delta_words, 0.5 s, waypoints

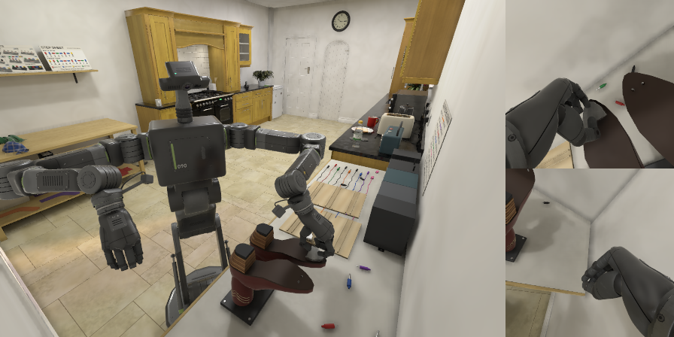R -300 468 431, 0 100 0, 62 0 -78, 0, tips 15 41 124, 21 51 126, 4 50 125, -12 51 122, -27 53 110. L 184 532 511, 0 100 0, -82 0 58, 10, tips 17 -27 107, 18 -61 108, 6 -43 74, -10 -40 66, -22 -39 59. Base. Camera 778, 0 44 90, 100 0 0

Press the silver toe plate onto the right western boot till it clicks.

R right 133 down 8 away 23 ccw 10 open 1t501503499i499496498m500499500r500500500l500500500 L right 1 down 3 close 10t500492500i501509500m500500500r500500500l500500500 B500500500
